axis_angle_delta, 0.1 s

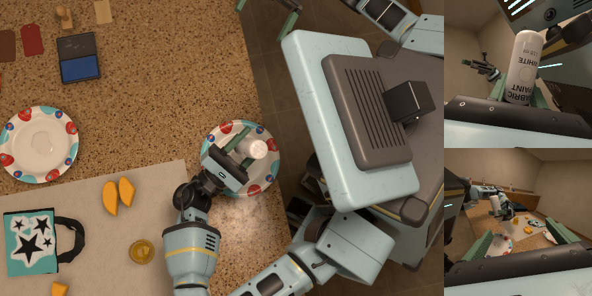R 441 -64 313, -10 99 -7, 89 12 43, 110. L 315 153 237, -22 -90 37, -92 7 -39, 41. Camera 245 419 1303, 11 -19 -98, -84 -55 1

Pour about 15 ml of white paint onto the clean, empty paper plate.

right position: 0.0 -0.1 0.1; rotation: 0.89 -0.36 0.28 0.1
left position: 0.1 0.2 6.8; rotation: -0.97 0.23 -0.08 3.6; gripper: 3.1
